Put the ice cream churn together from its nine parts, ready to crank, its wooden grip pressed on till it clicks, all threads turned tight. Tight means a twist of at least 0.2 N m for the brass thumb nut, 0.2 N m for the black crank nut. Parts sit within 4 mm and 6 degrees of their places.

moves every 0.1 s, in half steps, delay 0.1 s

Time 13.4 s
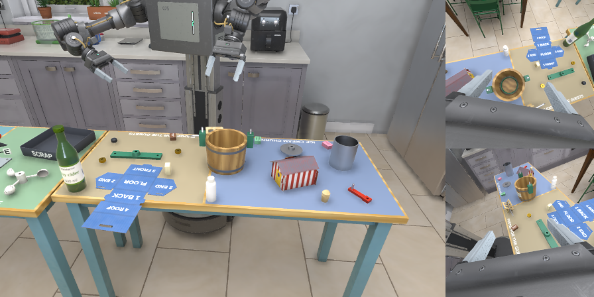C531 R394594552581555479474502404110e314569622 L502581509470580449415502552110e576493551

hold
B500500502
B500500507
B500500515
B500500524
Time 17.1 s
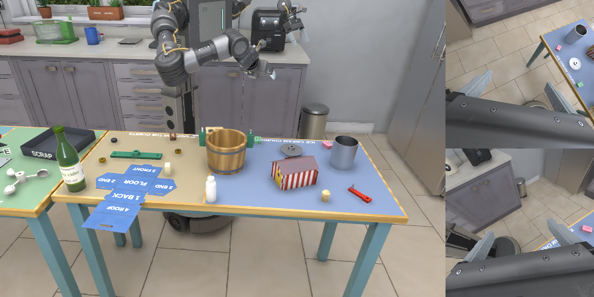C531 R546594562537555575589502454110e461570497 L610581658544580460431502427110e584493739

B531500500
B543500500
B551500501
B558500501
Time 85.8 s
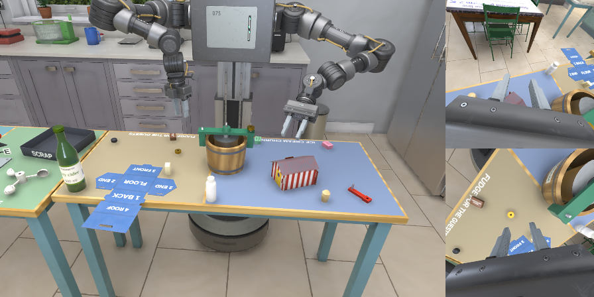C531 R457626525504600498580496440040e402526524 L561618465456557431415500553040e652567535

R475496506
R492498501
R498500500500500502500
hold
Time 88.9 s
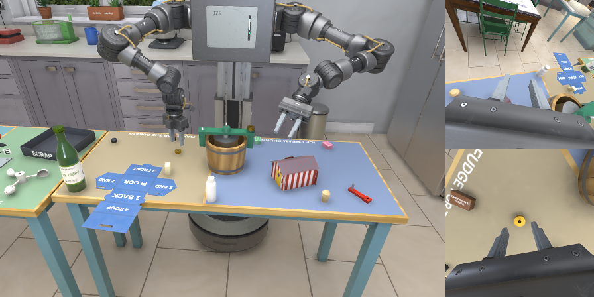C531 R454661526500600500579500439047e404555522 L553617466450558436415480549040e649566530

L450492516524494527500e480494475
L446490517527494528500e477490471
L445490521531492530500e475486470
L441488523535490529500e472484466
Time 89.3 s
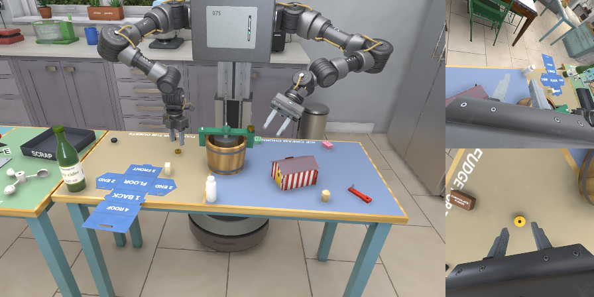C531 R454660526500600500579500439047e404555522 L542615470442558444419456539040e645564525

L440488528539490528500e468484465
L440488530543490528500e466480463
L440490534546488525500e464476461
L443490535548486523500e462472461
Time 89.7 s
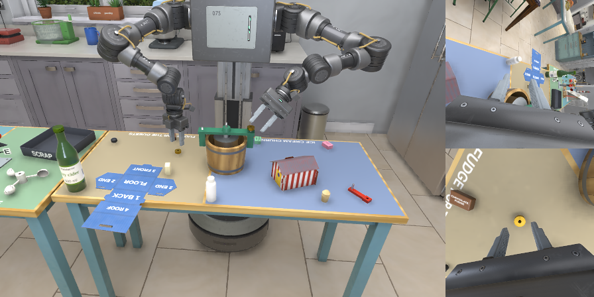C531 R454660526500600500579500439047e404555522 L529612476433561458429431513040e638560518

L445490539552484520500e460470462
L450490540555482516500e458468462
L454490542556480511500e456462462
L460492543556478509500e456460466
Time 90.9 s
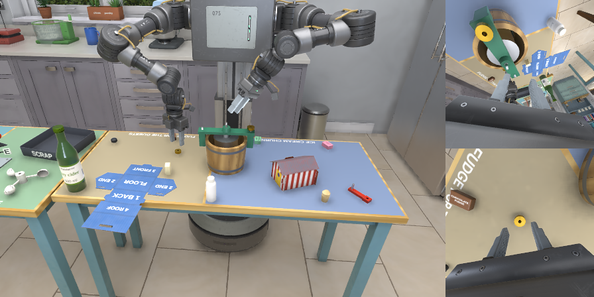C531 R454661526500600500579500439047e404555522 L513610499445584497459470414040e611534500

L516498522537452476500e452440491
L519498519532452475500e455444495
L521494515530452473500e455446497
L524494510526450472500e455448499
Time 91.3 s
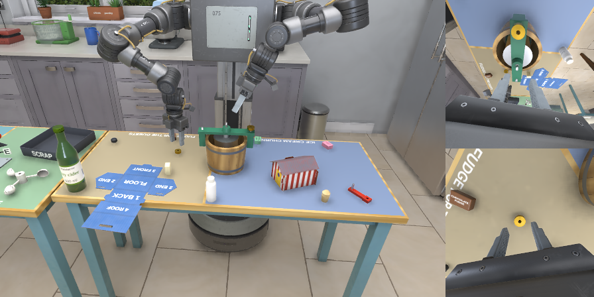C531 R454660526500600500579500439047e404555522 L517609503463593503491500400040e602523499

L526494508520450473500e458450501
L527492506516450473500e460452504
L529490504512452474500e462454506
L529490502508454476500e467458507
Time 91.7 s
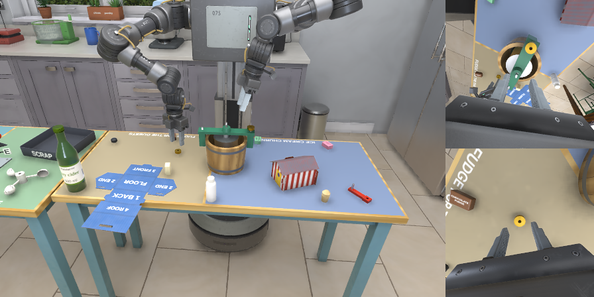C531 R454661526500600500579500439047e404555522 L522608504477597503522508403040e594514499

L526488500507458479500e469464507
L526488498505460481500e473466508
L524488498501464482500e473468508
L522490499500466484500e475474508
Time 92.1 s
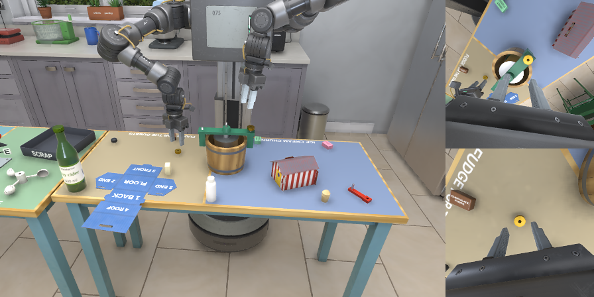C531 R454660526500600500579500439047e404555522 L528605503490600502549506413040e589506501

L518490499500472486500e479478507
L516492498500476490500e483480509
L514494498499482492500
L510496498499486494500
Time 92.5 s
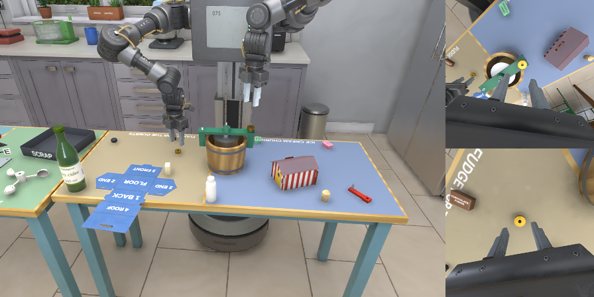C531 R454660526500600500579500439047e404555522 L531604503498600500564502423040e585502502

L506496499499492496500
hold
hold
L498506500500500500505
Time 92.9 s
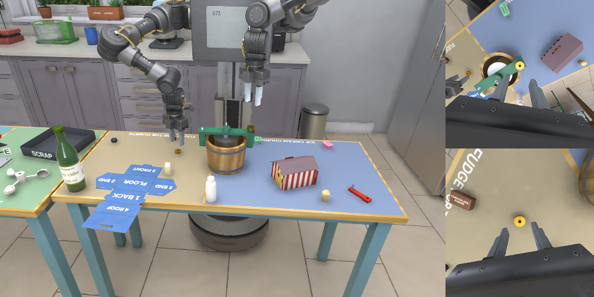C531 R454660526500600500579500439047e404555522 L532603503500600500567500426040e585502503

L500516500
L500534500
L500548500
L500554502
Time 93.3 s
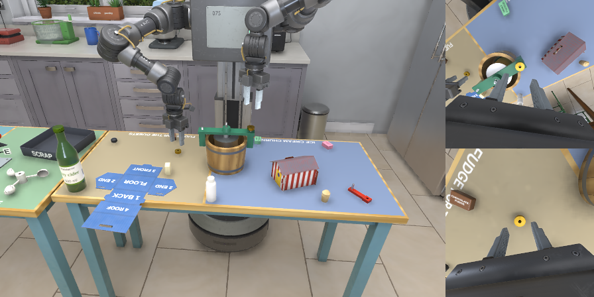C531 R454660526500600500579500439047e404555522 L531609503500600500567500426045e584507501

L500554500
L500542500
L500526500e491514495
L500512502e494502499
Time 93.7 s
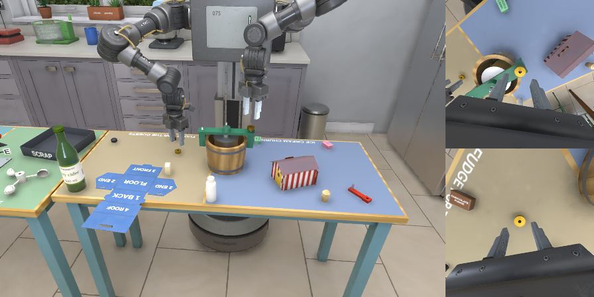C531 R454660526500600500579500439047e404555522 L531618503500600500567500426045e582513498

Le496500501
hold
hold
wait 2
R500508500 L502508500
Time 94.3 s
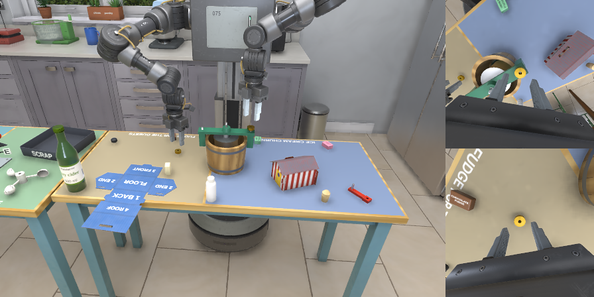C531 R454660526500600500579500439047e404555522 L531618503500600500567500426045e581513498

R500520500 L502518500
R500534500 L502534498
R500544500 L502544498
R500544500 L502546500
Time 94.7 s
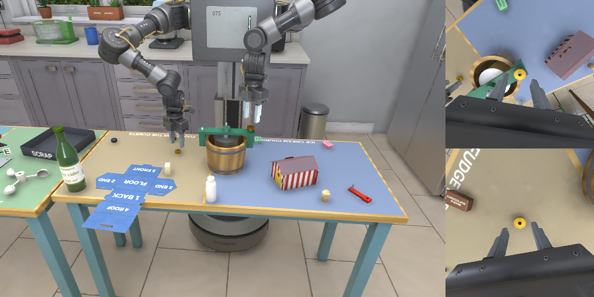C531 R454666526500600500579500439047e405560523 L532624503500600500567500426045e581518497

R500538500 L500538500
R502526500 L500526500
R500516500 L500516502
R500508500 L500508502
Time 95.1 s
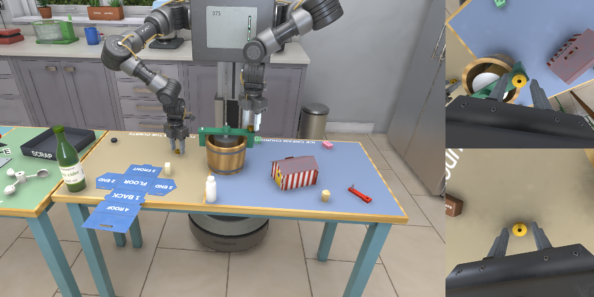C531 R454672525500600500579500439047e406564524 L532630502500600500567500426045e580523496

hold
hold
R500500500500500500460 L500500500500500500460
R500498500500500500460 L500500500500500500460
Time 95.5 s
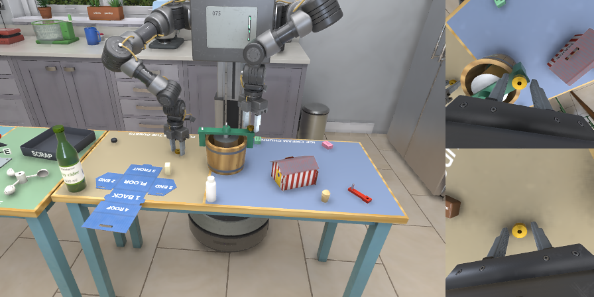C531 R454673525500600500579500439047e406565524 L532631503500600500567500426045e580524496

R500498502500500500460 L500500500500500500460
R500500500500500500467 L500500500500500500469
R500500500
hold
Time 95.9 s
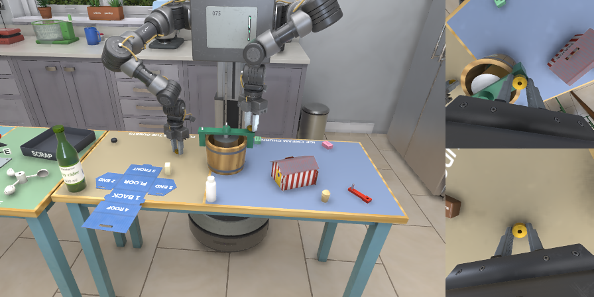C531 R454673526500600500579500439028e406565524 L532631503500600500567500426027e580524496

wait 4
L502500500
hold
hold
R502486500
R504468497
R507440495500498500500
R513418492500496500500
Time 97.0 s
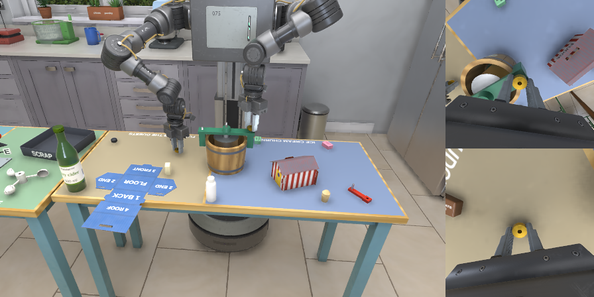C531 R455667525500600500580500439028e405560523 L532631503500600500567500426027e580524496

R518402487500494500500e511418480
R524396482500494500500
R529394477500494500500
R530396475502494502500
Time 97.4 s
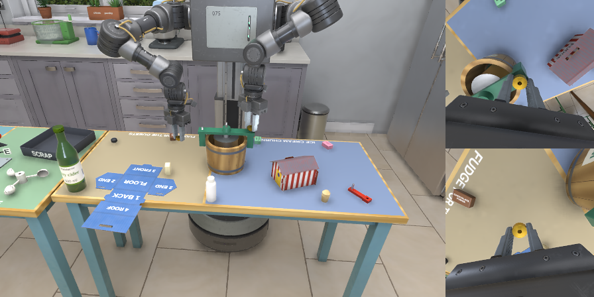C531 R459646522500600499582499443028e408544519 L532631503500600500567500426027e580524496

R538400472502492502500
R543404467500492500500
R553412461500492500500
R556424457500494500500
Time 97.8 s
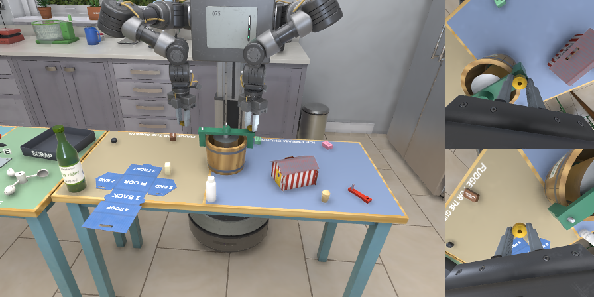C531 R466629516500600500585500447028e414528517 L532631503500600500567500426027e580524496

R558446457500494500500e553456488
R554472459500494500500e557472487
R547500464e550496486
R534522472500498500500
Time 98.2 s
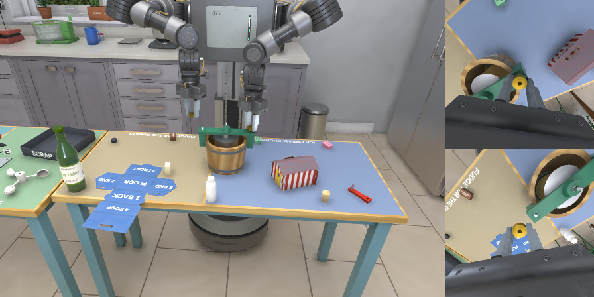C531 R477620508500600500587500450028e425522515 L532631503500600500567500426027e580524496

R520530485
R509528493
R504516497
hold
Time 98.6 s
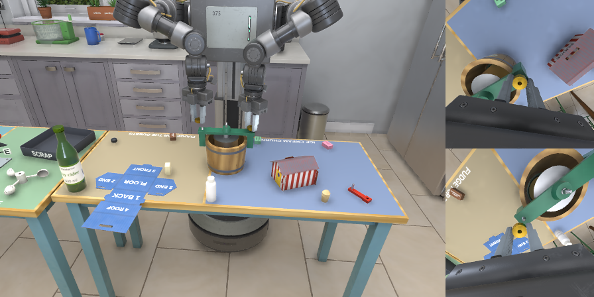C531 R480625505500600500587500451028e428526513 L532631503500600500567500426027e580524496

hold
hold
hold
R508506501
R517512503
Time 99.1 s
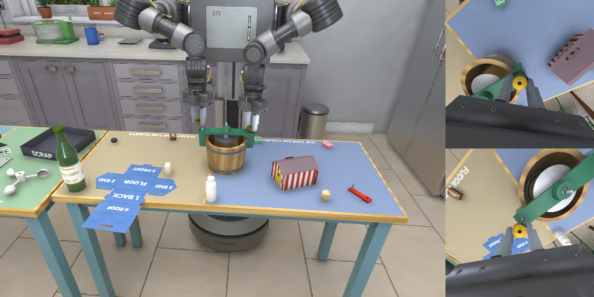C531 R481626505500600500587500451028e429526513 L532631503500600500567500426027e580524496

R519516503
R514518502
R508516501
R502514500
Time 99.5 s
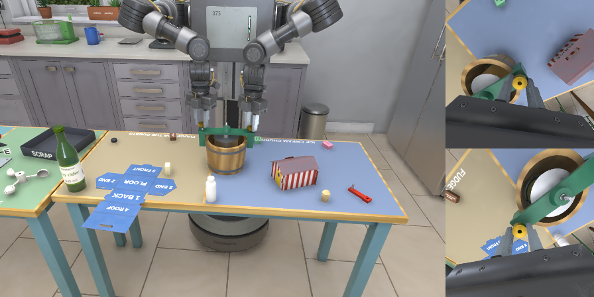C531 R484629505500600500587500451028e432529512 L532631503500600500567500426027e580524496

R500510500
R500506500
hold
hold
R502502500
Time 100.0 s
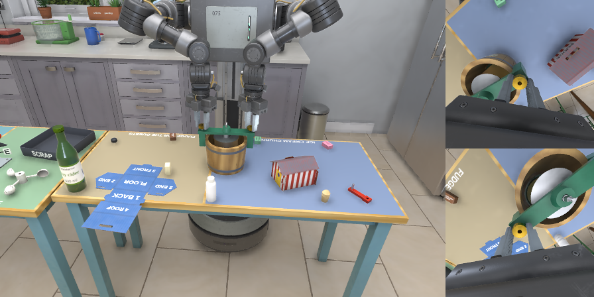C531 R484631505500600500587500451028e432530512 L532631503500600500567500426027e580524496

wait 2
R500500500500516500509 L502500500500518500509
R500500500500538500500 L500500500500538500500e490490502
R500500500500564500500 L500500500500564500500
R500500500500582500500 L500500500500582500500
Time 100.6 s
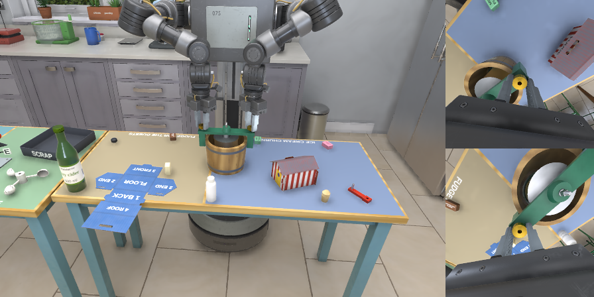C531 R484631505500600500568500426028e431532512 L532631503500600500541500409028e579522496

R500500500500598500500 L500500500500600500500e500504500
R500500500500608500500 L500500500500610500500
R500500500500614500500 L500500500500614500500
R500500500500618500500 L500502500500616500500
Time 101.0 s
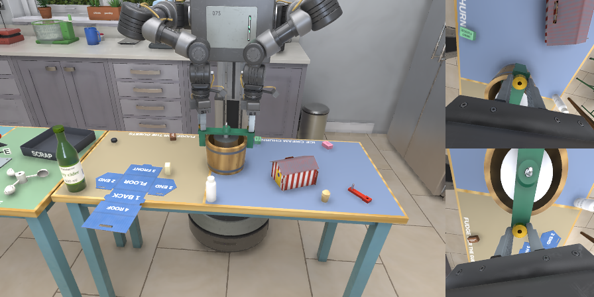C531 R484631505500600500510500400028e429536512 L532631503500600500477500403028e579522496

R500500500500618500500e500510498 L500500500500616500500e504506499
R500500500500616500500e502490500 L500500500500616500500
R500500500500614500500 L500500500500616500500
R500500500500616500500 L500500500500616500500
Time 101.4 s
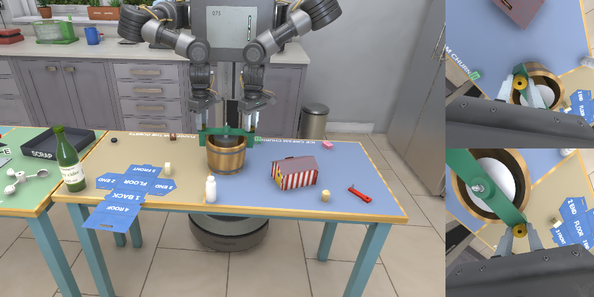C531 R484631506500600500427500431028e429536512 L532631503500600500409500458028e578522496

R502500500500616500500e506494499 L500500500500616500500e506508499
R502500500500616500500 L500500502500616500500
R502500500500616500500e500500500 L500502502500616500500
R502500500500616500500e500504500 L500502502500616500500
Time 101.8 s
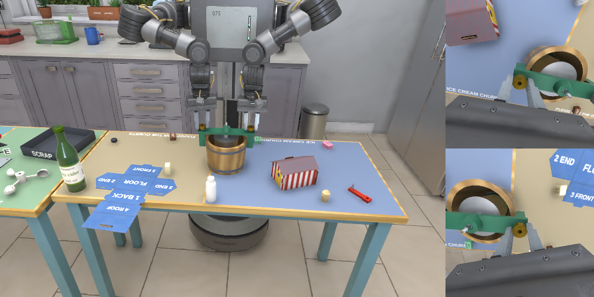C531 R484631506500600500400500494028e429537512 L532631503500600500404500527028e578522496

R500500500500616500500e508490499 L500500500500616500500e508506499
R500500500500616500500 L500500500500616500500
R500500500500616500500 L502500500500616500500
R500500500500616500500e502500500 L502500500500616500500e502502500
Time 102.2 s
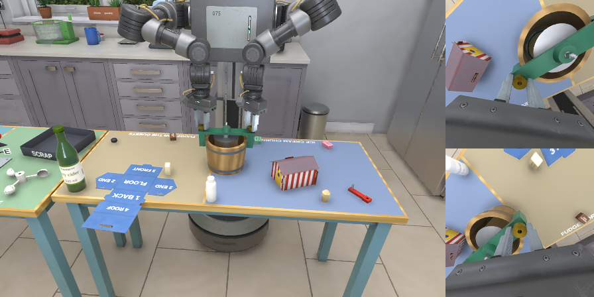C531 R484631505500600500427500568028e429537512 L531631503500600500452500588028e578522496

R500500500500616500500e508490499 L502500500500616500500e508508499
R500500500500616502500 L502500500500616500500
R500500500500616500500e496510501 L502500500500616500500
R500500500500616500500e502496498 L502502500500616498500e496496501
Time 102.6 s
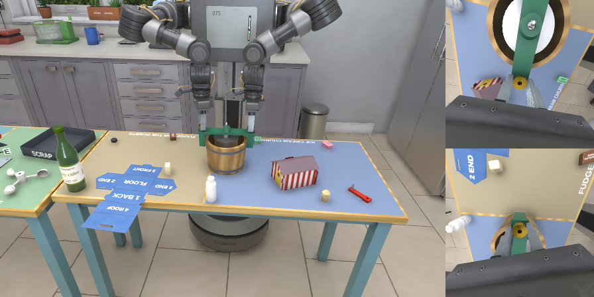C531 R484631505500600500498500600028e429537512 L531631503499600500530500595028e579522496

R500500500500616500500e500492502 L502500500500616498500e504508497
R500500500500614500500 L502500500500614500500
R500500500500608500500 L502500500502608500500
R500500500500596500500e498510500 L502500500500596498500
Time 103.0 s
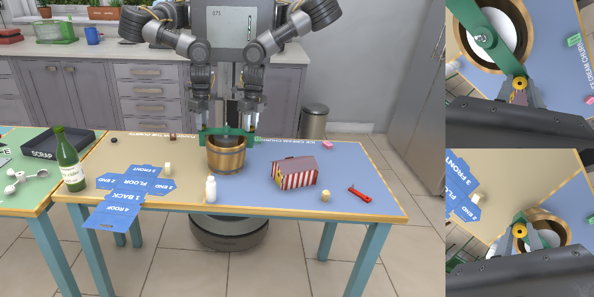C531 R484631505500600500569500572028e429538512 L532631503499600500589500546028e579523496

R500500500500576500500e504490499 L502500500500576498500
R500500500500556500500e504484499 L502500500500556500500
R500500500500532500500 L502500500500530500500
L500500500500512500500
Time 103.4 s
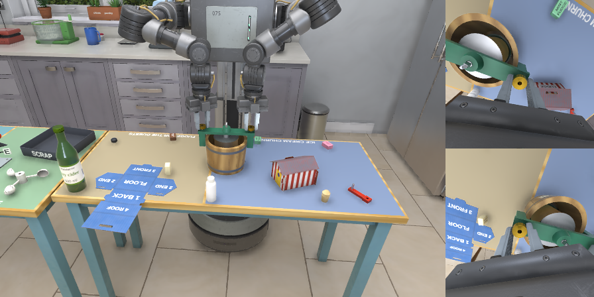C531 R484631505500600500592500539028e430536512 L532631503500600500600500507028e578521496

hold
hold
R500500500500482500513 L500500500500482500513
R500500500500460500500 L500500500500460500500
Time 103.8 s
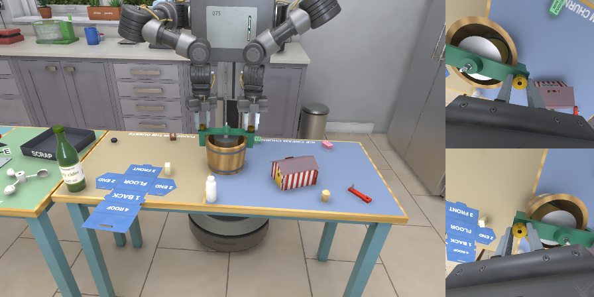C531 R484631505500600500590500545028e430536512 L532631503500600500599500514028e578521496

R500500500500434500500e504484497 L500500500500434500500e502502500
R500500500500414500500 L500500500500414500500
R500500500500398500500 L500500500500398500500
R500500502500388500500e510480500 L500500500500388500500
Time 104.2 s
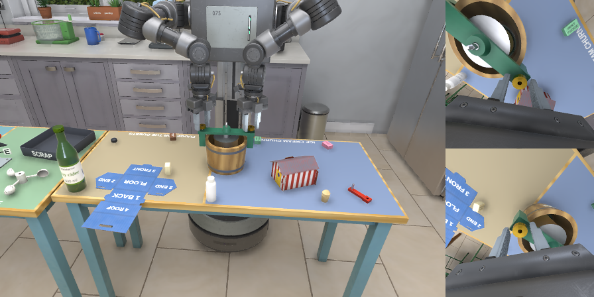C531 R484631505500600500556500583041e431533512 L532631503500600500579500561041e579523496

R500500500500382500500 L500500500500382500500
R500498500500380500500 L500500500500380500500
R500500500500380500500e510478500 L500500500500380500500e508514497
R500500500500380500500 L500500500500380500500
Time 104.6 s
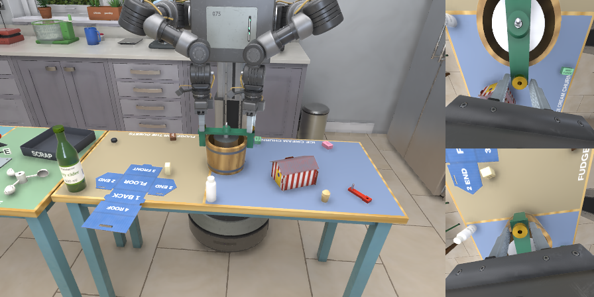C531 R484631505500600500477500597041e432529512 L532631502500600500509500600041e581526495

R500500500500382500500 L500500502500382500500
R500500500500380500500 L500500502500380500500
R500498500500380500500e514476502 L500500500500380500500e504512499
R500500502500380500500 L500500500500380498500
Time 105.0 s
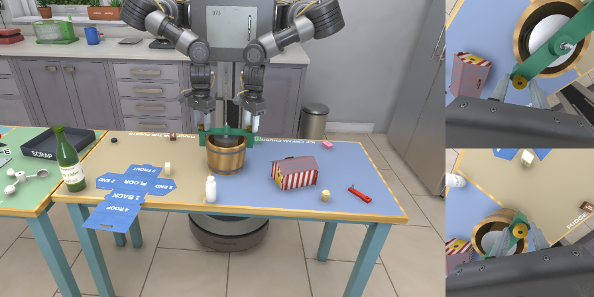C531 R484631505500600500413500549041e435525512 L532631503500600500433499574041e583530495

R500500502500380500500 L500500500500380500500
R500500500500380500500e514478502 L500500500500380500500
R500500500500380500500 L500500500500380500500
R500498500500380500500e504490501 L500500500500380500500
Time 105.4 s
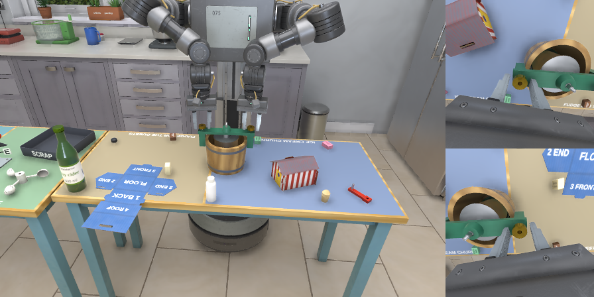C531 R484631505500600500409500459041e438521512 L532631503500600500400500490041e585533495

R500498500500382500500 L500500502500382500500
R498500500500380500500 L500500502500380498500e498512500
R500500500500380500500e500498500 L498500500500380498500
R500500502500380500500e494504499 L500498500500382500500
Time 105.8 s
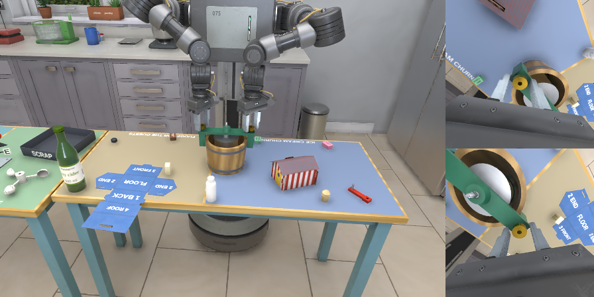C531 R484631505500600500468500405041e439520513 L532631503500600500440500420041e585536494

R500500500500382500500 L500500500500382500500e504506499
R500500500500380500500e494506499 L500500500500380500500e496492501
R502498500500380500500 L500500500500380500500
R500500502500382500500 L500500502500382500500e504500499
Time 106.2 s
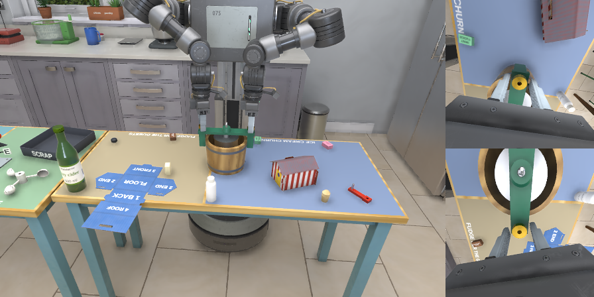C531 R484631505500600500539500408041e438521512 L532631502500600500508500400041e586536494

R498500500500390500500 L500500502500390500500
R500500500500402500485 L500498500500400500485
R500498500500420500500 L500500500500420500500
R500500502500446500500 L500500500500446500500
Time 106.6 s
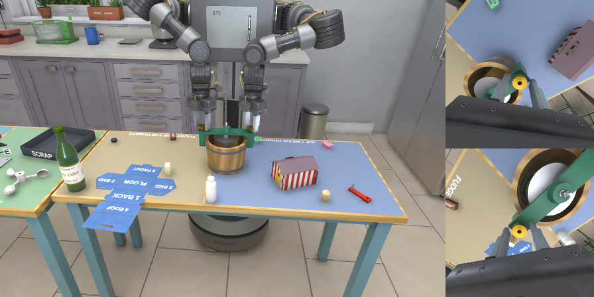C531 R484631505500600500588500453036e440518513 L532631503500600500569500428039e586538494

R500500500500486500500 L500500500500486500500
R500500500502526500500 L500500500500526500500
R500500500502562500500 L500500500500562500500
R500500500500586500500 L500500500500586500500e492486501
